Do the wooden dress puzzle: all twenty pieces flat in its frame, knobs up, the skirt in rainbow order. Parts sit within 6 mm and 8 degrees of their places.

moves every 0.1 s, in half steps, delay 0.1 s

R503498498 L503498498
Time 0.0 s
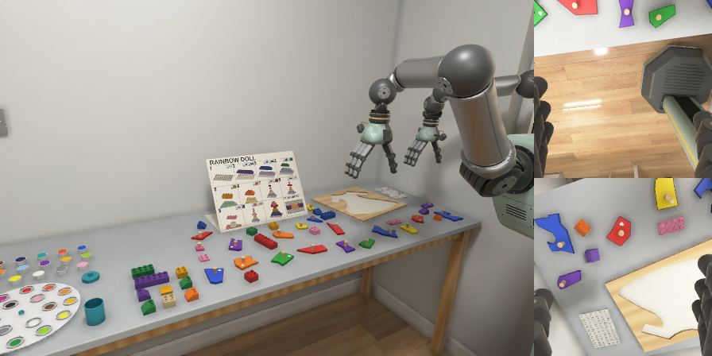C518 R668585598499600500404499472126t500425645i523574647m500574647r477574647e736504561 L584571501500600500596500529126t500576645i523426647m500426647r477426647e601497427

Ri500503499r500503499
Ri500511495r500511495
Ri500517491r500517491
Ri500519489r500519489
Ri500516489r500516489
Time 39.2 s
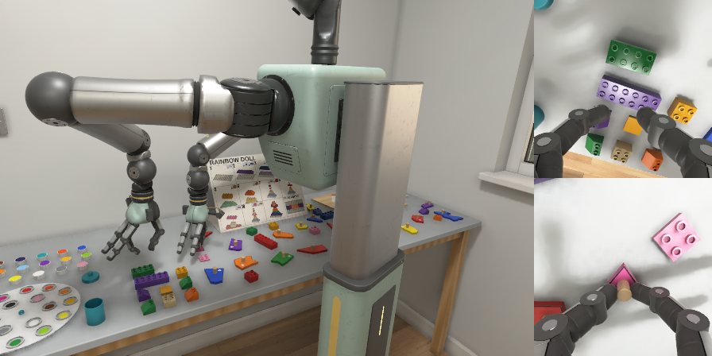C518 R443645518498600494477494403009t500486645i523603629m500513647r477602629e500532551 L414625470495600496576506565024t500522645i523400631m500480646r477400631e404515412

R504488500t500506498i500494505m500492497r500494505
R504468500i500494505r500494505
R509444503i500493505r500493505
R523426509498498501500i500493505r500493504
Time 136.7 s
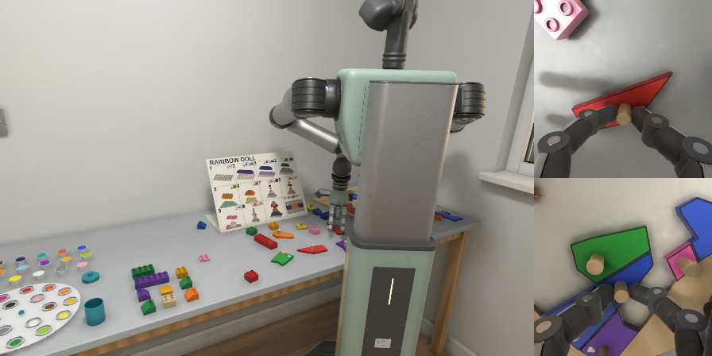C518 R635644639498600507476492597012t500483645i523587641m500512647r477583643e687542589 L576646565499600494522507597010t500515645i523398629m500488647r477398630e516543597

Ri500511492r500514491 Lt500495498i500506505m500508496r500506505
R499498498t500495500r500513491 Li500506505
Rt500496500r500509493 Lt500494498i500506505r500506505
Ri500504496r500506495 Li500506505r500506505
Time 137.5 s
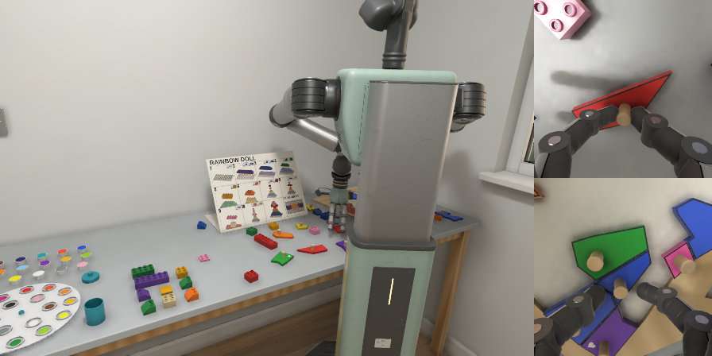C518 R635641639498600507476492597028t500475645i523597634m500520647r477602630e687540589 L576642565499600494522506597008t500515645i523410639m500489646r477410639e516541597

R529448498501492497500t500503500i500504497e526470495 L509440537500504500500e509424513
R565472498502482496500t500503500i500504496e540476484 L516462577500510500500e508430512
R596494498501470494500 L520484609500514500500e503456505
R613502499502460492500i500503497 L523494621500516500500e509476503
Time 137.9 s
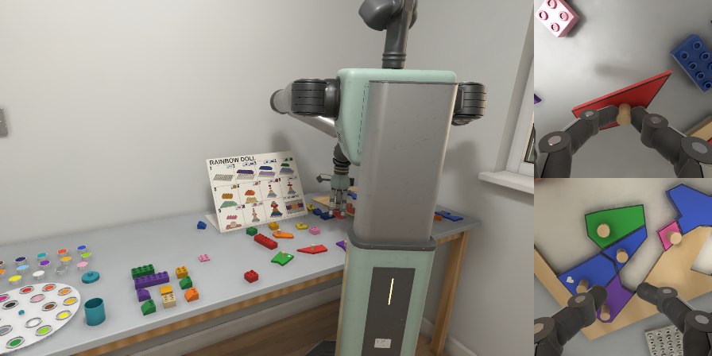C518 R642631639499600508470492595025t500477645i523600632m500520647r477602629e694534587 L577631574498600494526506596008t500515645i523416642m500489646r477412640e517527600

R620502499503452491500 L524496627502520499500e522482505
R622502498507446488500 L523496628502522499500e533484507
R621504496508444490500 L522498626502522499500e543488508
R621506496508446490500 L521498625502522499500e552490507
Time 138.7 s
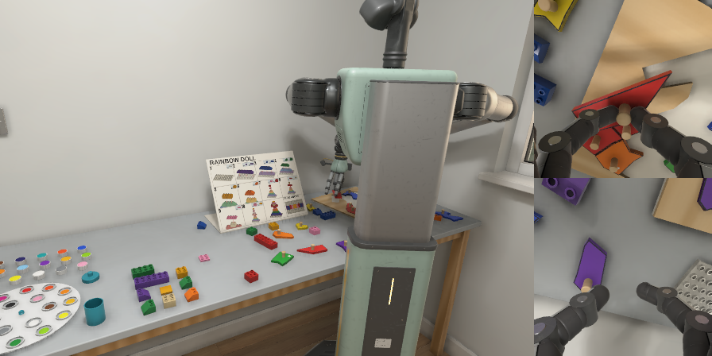C518 R694634639503598518414493550024t500478645i523600632m500520647r477602629e719527566 L588630630497600494554507584008t500515645i523417642m500489646r477412641e534522602

R537518498503488498500 L509528577503508501500
R512514497502494499500 L503542534
R502504499 L498540508
L496526498
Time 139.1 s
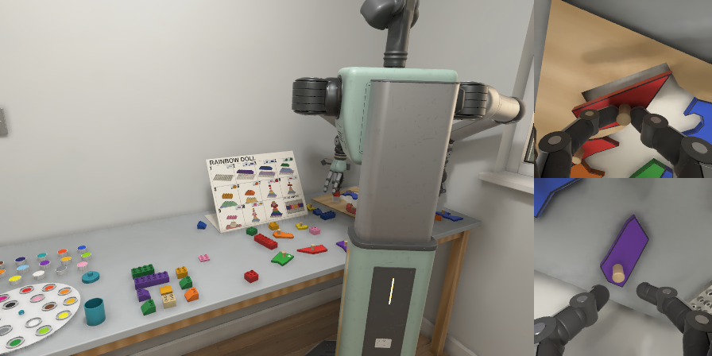C518 R704638639502598521408493540024t500478645i523600632m500520647r477602629e722528563 L591637646496600494559507580008t500515645i523417642m500489646r477412641e550529600

L495510496
hold
hold
hold
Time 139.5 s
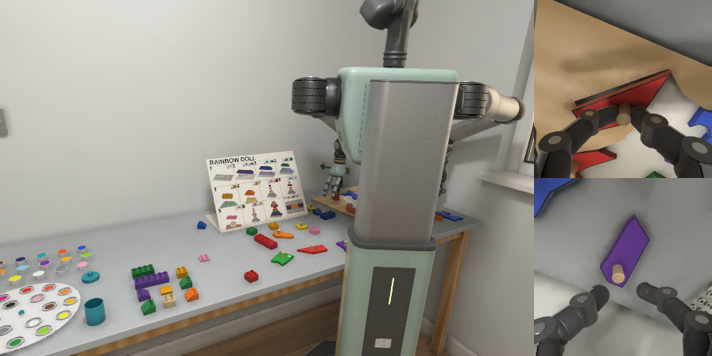C518 R704638639502598521408494540024t500478645i523600632m500520647r477602629e722528563 L591641646496600495559507581008t500515645i523417642m500489646r477412641e552531599

hold
hold
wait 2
R499502498 L495500496500506500500
R501508497 L495504496500510500500
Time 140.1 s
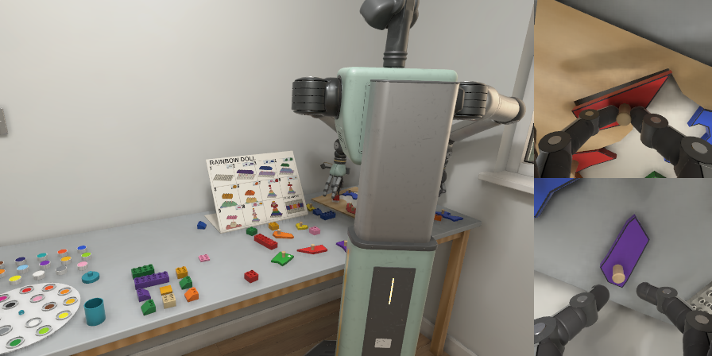C518 R704638639502598521408493540024t500478645i523600632m500520647r477602629e722528563 L591641646496600495559507580008t500515645i523417642m500489646r477412641e551531599

R501514497
R499516498502500499500 L498502497
R499518498 L498504497
R499516498 L497504495
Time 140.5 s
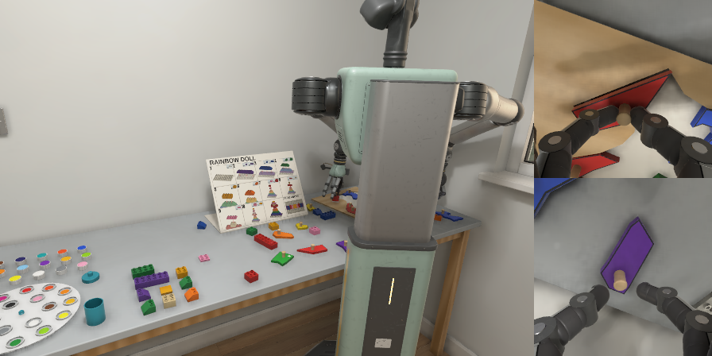C518 R704642639503598522408494540024t500478645i523600632m500520647r477602629e721529563 L591642646496600495562507578008t500515645i523417642m500489646r477412641e552532599

R498514497 L495504496
R498510497 L496506498
R499504498 L497506495
L496504493
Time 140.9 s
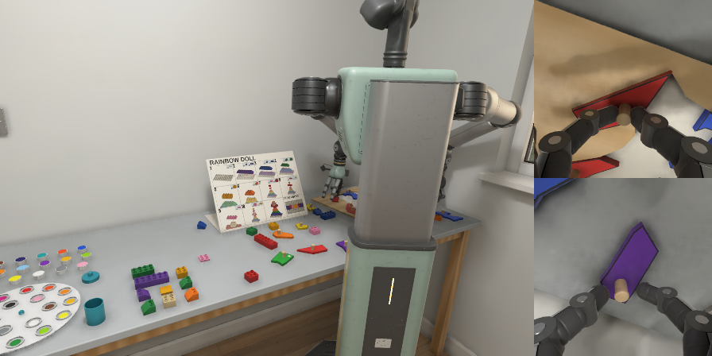C518 R704645639503598522408494540024t500478645i523600632m500520647r477602629e720531564 L591643646496600495562507578008t500515645i523417642m500489646r477412641e552533599

L496502493
L497500495
hold
hold
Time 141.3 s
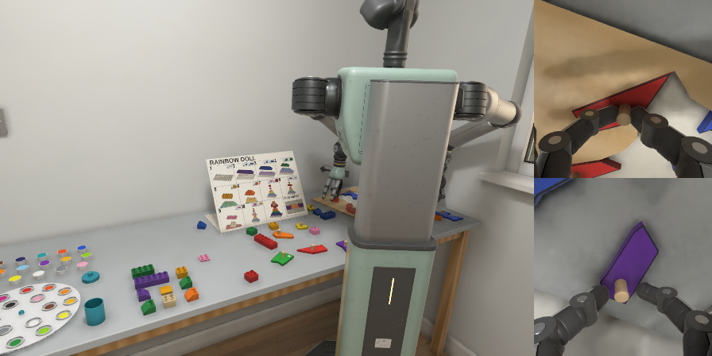C518 R705645639503598522408494540024t500478645i523600632m500520647r477602629e720531564 L590644645496600495562507578008t500515645i523417642m500489646r477412641e552533598

Rt500503501i500503497m500496500 Lt500497499m500504499
Rt500504501m500494500 Lt500501500m500501500
Rt500505500 Lm500499500
Rt500506500m500494500 Lt500501500
Rt500506500m500494500 Lt500501500m500499500
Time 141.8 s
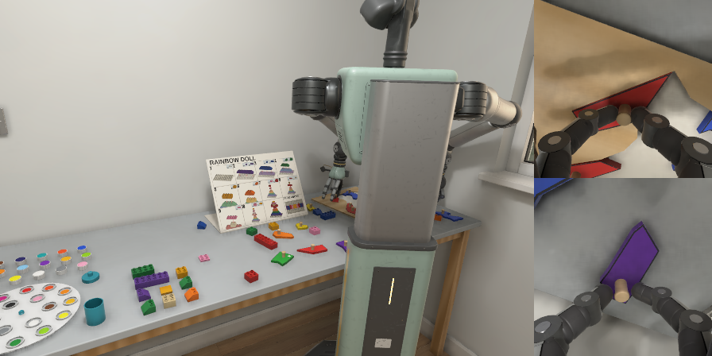C518 R705645639503598522408494540015t500482645i523599632m500515647r477602629e720531564 L590644645496600495562507578011t500516645i523417642m500488647r477412641e552533598

Rt500506500m500494500 Lt500501500m500499500
Rt500501499m500498499 Lt500505500i500499499m500495500r500499499
Rt500504498i500503498m500493497r500499501 Lt500506500i500490494m500493500r500492495
Rt500506497i500499501m500490495r500494505 Lt500504500i500486491r500489492
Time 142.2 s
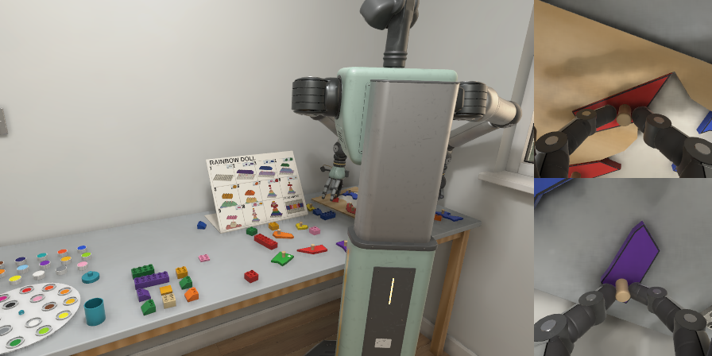C518 R705645639503598522408494540009t500485645i523599632m500512647r477602629e720531564 L590644645496600495562507578016t500519645i523416642m500485647r477412640e552533598

Ri500496503m500491496 Li500486490m500496500r500489492
Ri500494505r500494505 Lt500501500i500490493r500492494
Ri500494504r500494505 Lt500501500i500494495r500495496
R498486497i500495504r500493505 L497490495i500496497
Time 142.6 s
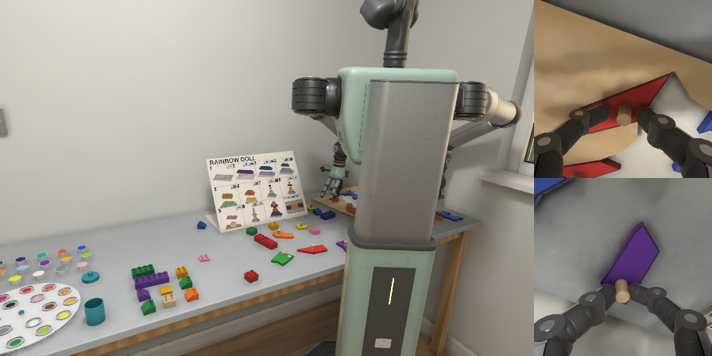C518 R705645639503598522408494540007t500486645i523595635m500511647r477596635e720531564 L590644645496600495562507578023t500521645i523400631m500480647r477400631e552533598

R498468497i500496503r500493505 L497474495r500498498
R494448499i500495503 L495454496
R487434499500504500500i500499501r500496502 L495438492499500498500
R462438500500514500500 L489434479
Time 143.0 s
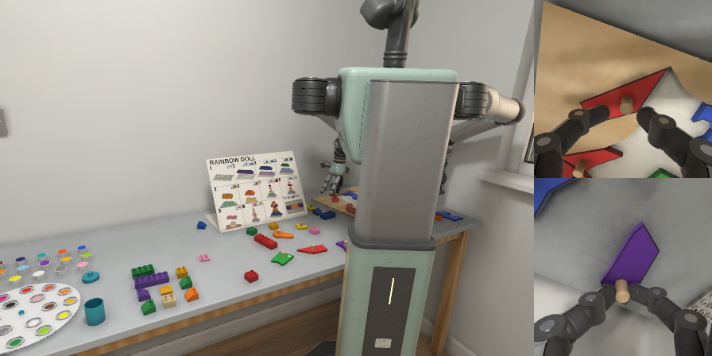C518 R704638639503598522409494540007t500486645i523589640m500511647r477589640e722529562 L590637645496600495562506578024t500522645i523397629m500480647r477398630e549529600

R427462504499526498500i500499501r500498501 L476446456
R394482509499540498500i500499500r500496502e456506557 L472460449
R378494510500552500500i500500499r500496502e436510574 L474472460
R376496511500560500500 L483484473
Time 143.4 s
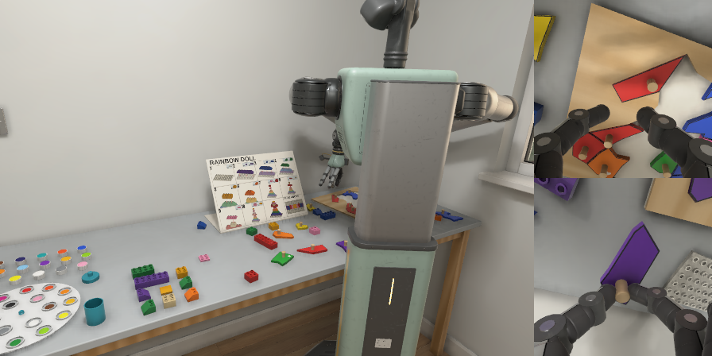C518 R687630641508598521421494560007t500486645i523588640m500511647r477585642e718527568 L586627637496600495562506578024t500522645i523397629m500480647r477397629e536520602

R379496511500564500500 L492490484500500500500
R378500510500564500500 L496496491
R375502509500562500500e380508577 L498498494
R381508507499554498500e373490569
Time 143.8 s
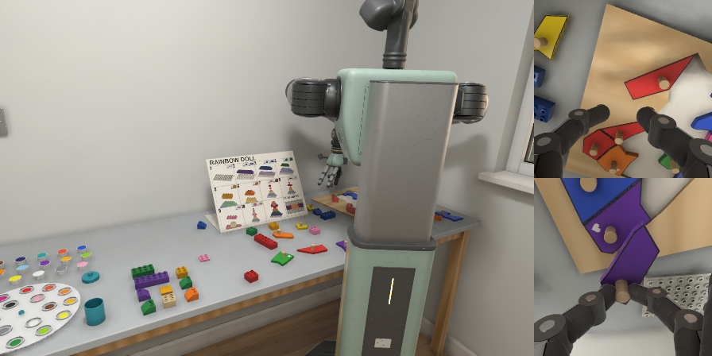C518 R660631643516598515456493590007t500486645i523586642m500511647r477583643e700531584 L584625634496600495562506578024t500522645i523397629m500480647r477397629e531518602

R398514508499542498500e386496552
R428526506500526500500
R468538502501512502500
R493536497
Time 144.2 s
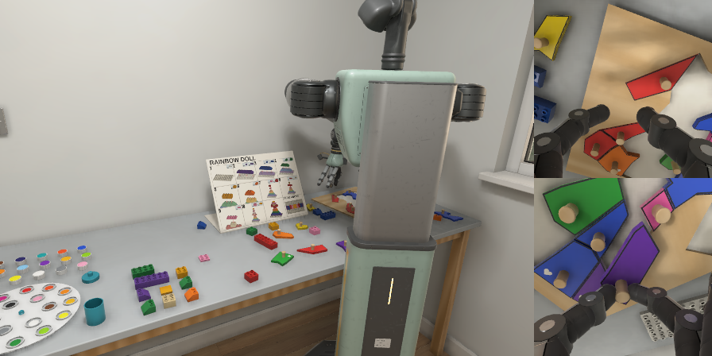C518 R641635645520598509481494598007t500486645i523586642m500511647r477583643e678531595 L584625634496600495562506578024t500522645i523397629m500480647r477397629e531518602

R504522495
R502508499
R499502498
hold
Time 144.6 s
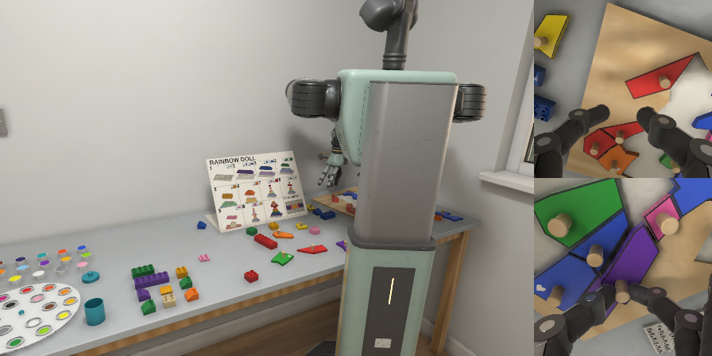C518 R641640645519598510482494598007t500486645i523586642m500511647r477583643e676535595 L584625634496600495562506578024t500522645i523397629m500480647r477397629e531518602

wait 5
L501498497
hold
L499498498
hold
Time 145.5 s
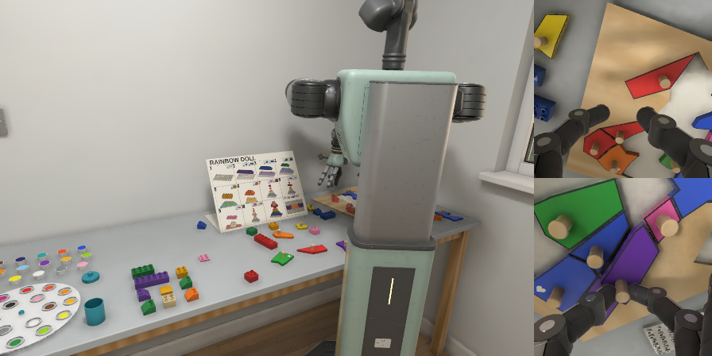C518 R641640645519598510482494598007t500486645i523586642m500511647r477583643e676535595 L584625634496600495562506578024t500522645i523397629m500480647r477397629e531518602

L499498498
R501500497502502499500
R500502496503502501500
R500504496
hold
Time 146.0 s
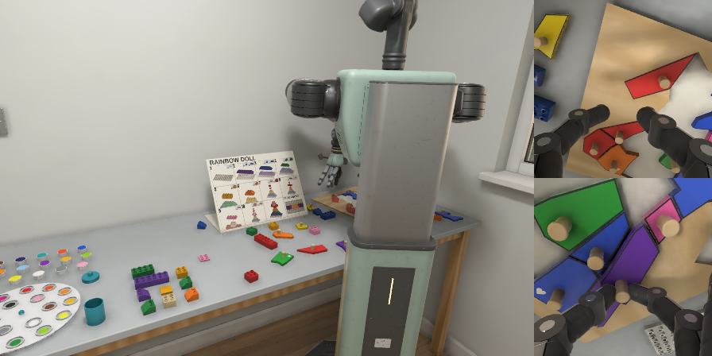C518 R641641645519598511483493598007t500486645i523586642m500511647r477583643e676535595 L584625634496600495562506578024t500522645i523397629m500480647r477397629e532518602

R501502497
R499504498
R499506498
R499504498
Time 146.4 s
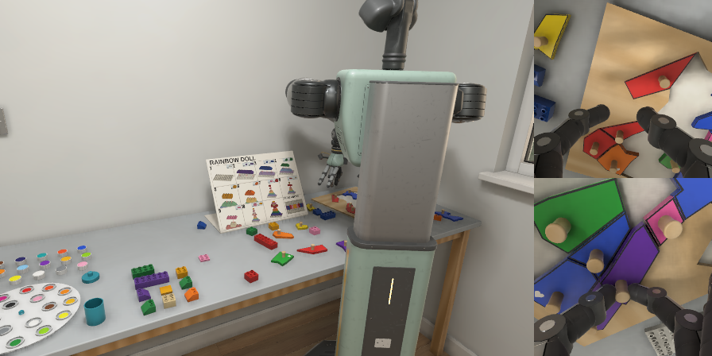C518 R641642645519598511483493598007t500486645i523586642m500511647r477583643e676536594 L584625634496600495562506578024t500522645i523397629m500480647r477397629e532518602

R501504497
R501504497
R502502499
R501502497500502500500
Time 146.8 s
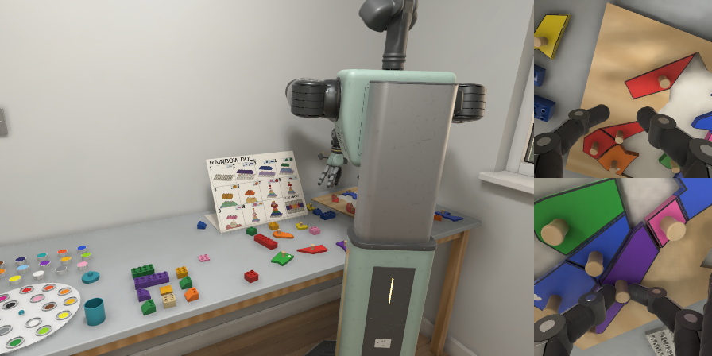C518 R642643645519598511483493598007t500486645i523586642m500511647r477583643e676537594 L584625634496600495562506578024t500522645i523397629m500480647r477397629e532518602

R501500497
hold
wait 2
L487508487
L473520477
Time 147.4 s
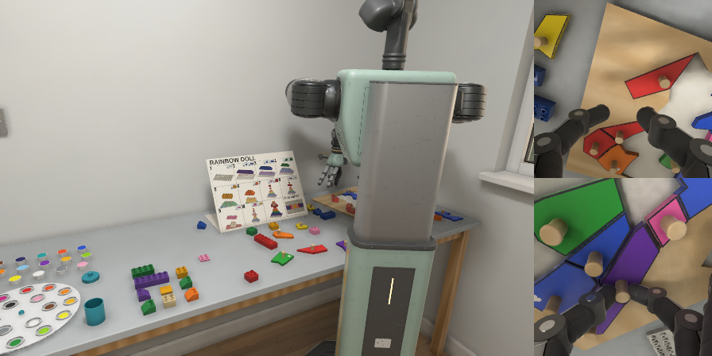C518 R642643645519598510484493598007t500486645i523586642m500511647r477583643e676537594 L584625634496600495562506578024t500522645i523397629m500480647r477397629e532518602

L468526473e473508498
Re494500499 L469524475
L477514479e480508499
L488506489
